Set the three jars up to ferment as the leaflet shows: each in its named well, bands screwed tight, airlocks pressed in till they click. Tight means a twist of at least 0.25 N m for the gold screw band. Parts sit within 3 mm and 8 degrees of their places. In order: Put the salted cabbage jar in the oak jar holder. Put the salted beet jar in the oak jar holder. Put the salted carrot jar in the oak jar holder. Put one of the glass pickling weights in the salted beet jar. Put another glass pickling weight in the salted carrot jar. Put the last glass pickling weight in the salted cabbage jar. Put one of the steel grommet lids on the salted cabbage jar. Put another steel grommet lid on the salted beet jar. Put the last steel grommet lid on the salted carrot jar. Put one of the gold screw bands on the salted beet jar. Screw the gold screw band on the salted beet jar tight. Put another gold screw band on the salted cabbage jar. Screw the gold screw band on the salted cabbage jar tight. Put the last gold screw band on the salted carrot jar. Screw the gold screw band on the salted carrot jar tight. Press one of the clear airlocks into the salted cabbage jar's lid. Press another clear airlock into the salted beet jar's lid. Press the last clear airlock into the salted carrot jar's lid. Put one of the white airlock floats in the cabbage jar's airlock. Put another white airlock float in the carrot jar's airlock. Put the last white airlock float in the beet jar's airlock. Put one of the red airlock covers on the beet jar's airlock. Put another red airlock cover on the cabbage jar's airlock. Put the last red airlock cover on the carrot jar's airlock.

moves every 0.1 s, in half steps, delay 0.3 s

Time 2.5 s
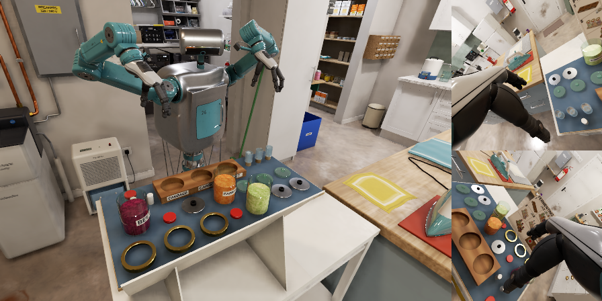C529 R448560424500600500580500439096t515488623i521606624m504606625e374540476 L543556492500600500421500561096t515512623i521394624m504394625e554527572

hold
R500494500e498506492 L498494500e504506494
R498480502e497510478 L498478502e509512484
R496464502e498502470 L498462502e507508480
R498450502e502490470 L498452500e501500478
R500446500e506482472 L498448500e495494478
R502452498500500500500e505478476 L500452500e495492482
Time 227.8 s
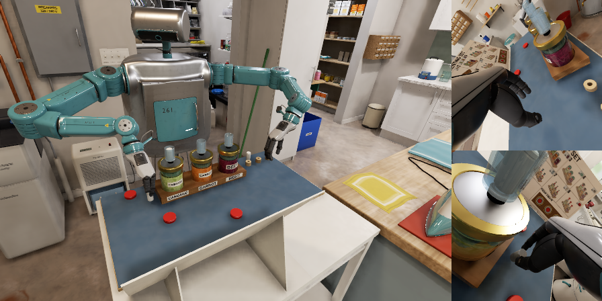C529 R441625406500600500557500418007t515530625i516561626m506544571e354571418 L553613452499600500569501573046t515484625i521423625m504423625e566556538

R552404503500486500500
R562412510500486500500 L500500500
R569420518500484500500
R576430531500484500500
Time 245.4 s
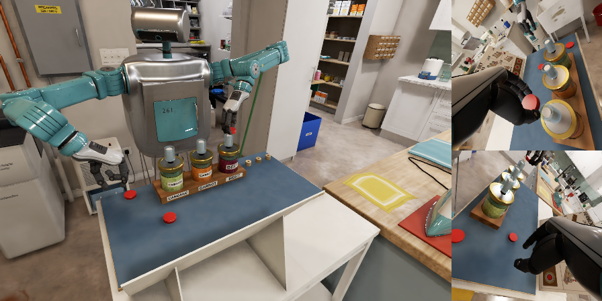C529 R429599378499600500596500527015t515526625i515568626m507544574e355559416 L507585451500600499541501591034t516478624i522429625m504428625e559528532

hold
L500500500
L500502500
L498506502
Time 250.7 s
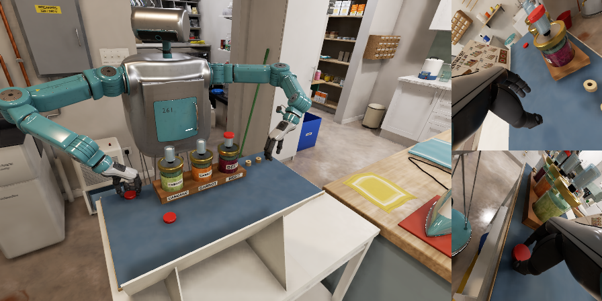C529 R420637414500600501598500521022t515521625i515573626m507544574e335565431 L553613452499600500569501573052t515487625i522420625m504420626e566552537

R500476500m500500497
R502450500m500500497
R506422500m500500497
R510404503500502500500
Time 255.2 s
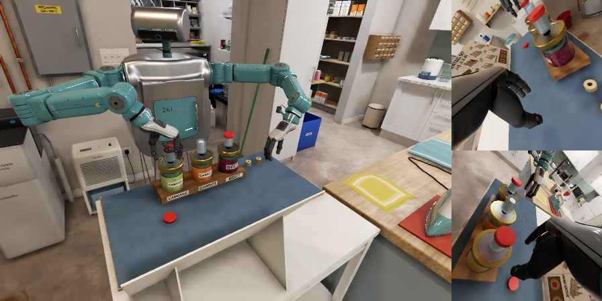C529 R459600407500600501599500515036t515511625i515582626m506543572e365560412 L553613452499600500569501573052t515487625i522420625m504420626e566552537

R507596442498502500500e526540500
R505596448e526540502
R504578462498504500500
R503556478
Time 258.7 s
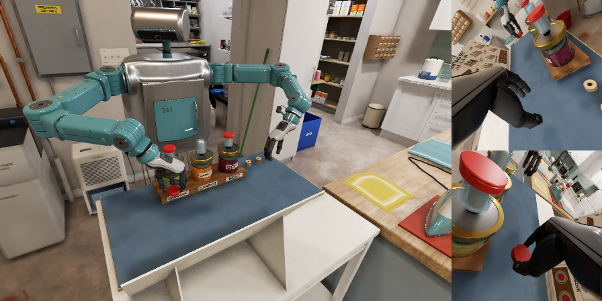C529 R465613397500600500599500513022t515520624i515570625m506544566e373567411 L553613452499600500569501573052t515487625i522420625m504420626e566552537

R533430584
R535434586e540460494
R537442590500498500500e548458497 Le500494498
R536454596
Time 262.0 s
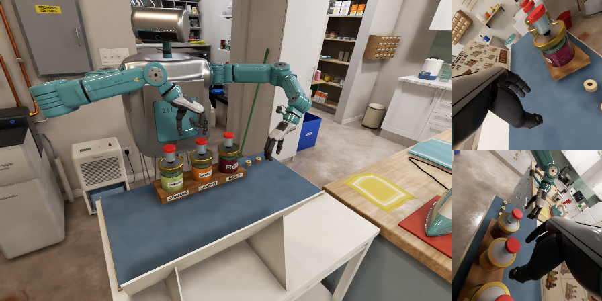C529 R473583432500600500598500518048t515503625i515590626m506543571e384551408 L553613452499600500569501573052t515487625i522420625m504420626e566551537

R419486443500496502500m500500501
R419488441502496502500t500499500
R419490441500496502500
R419494441500496502500
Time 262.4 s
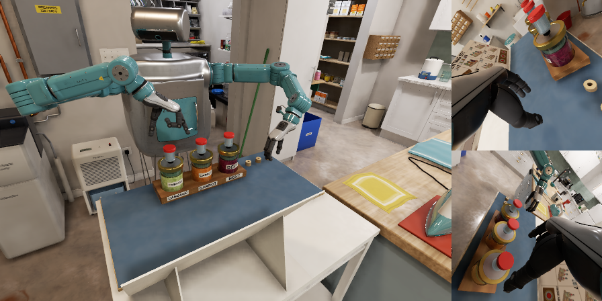C529 R454578419501600500598500521071t515488623i515605624m506543574e363552413 L553613452499600500569501573052t515487625i522420625m504420626e565551537

R421498443500496502500
R438504456500494502500
R460508472500494500500
R481508485
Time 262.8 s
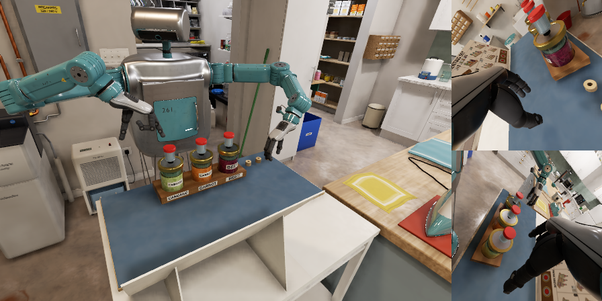C529 R437577406500600500597500524072t515488623i515606624m506543574e351553418 L553613452499600500569501573052t515487625i522420625m504420626e565551537

hold
R500502500500500502500
hold
hold
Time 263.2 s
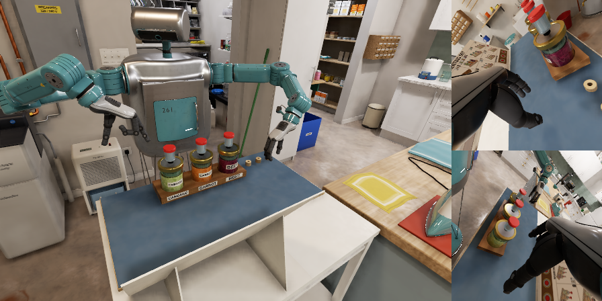C529 R431578402500600500596499527072t515488623i515606624m506543574e348554420 L553613452499600500569501573052t515487625i522420625m504420626e566551537

hold
hold
hold
hold
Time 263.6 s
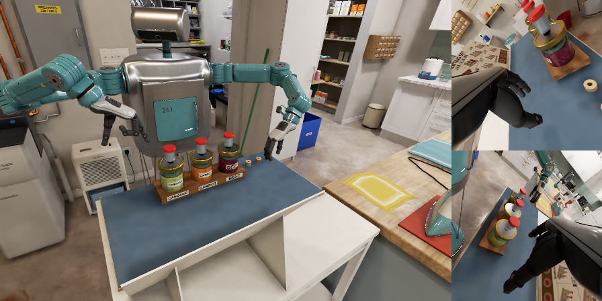C529 R431578402500600500596500527072t515488623i515606624m506543574e348554419 L553613452499600500569501573052t515487625i522420625m504420626e565551537

hold
hold
hold
hold
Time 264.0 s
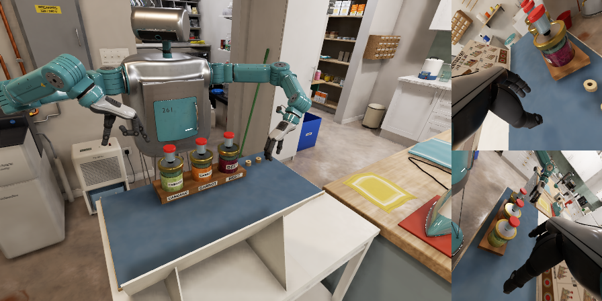C529 R431578402500600500596500527072t515488623i515606624m506543574e348554419 L553613452499600500569501573052t515487625i522420625m504420626e565551537

hold
hold
hold
hold
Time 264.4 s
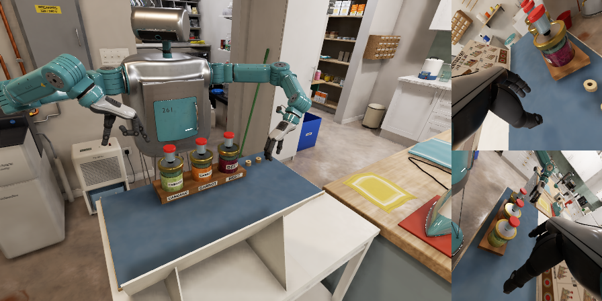C529 R431578402500600500596500527072t515488623i515606624m506543574e348554419 L553613452499600500569501573052t515487625i522420625m504420626e565551537

done
